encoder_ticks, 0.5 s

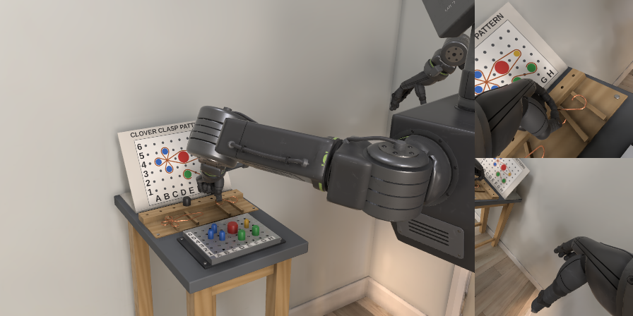R joints -61 78 88 125 85 -81 24, 387 -416 1033, 0 0 -100, 100 0 0, 81, tips 13 -10 103, 18 89 104, 3 90 105, -11 90 102, -24 88 86. L joints 95 19 -123 69 90 -27 35, 653 55 811, -5 -10 -99, -92 40 0, 0, tips 15 -35 90, 16 -44 91, 5 -37 57, -8 -34 51, -18 -34 46. Torso joints 643. Base. Camera -249 802 1378, 69 -63 -35, -67 -74 1
1356,2935,3044,3475,3020,1129,2317,81,13,-10,103,18,89,104,3,90,105,-11,90,102,-24,88,86,3128,2265,647,2833,3077,1741,2450,0,15,-35,90,16,-44,91,5,-37,57,-8,-34,51,-18,-34,46,643,0,0,2048

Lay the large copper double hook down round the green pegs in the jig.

1355,2934,3042,3476,3019,1131,2318,81,13,-10,103,18,89,104,3,90,105,-11,90,102,-24,88,86,3112,2203,647,2744,3182,1601,2538,0,15,-38,88,17,-41,89,5,-37,57,-9,-34,51,-18,-33,46,645,0,0,2048
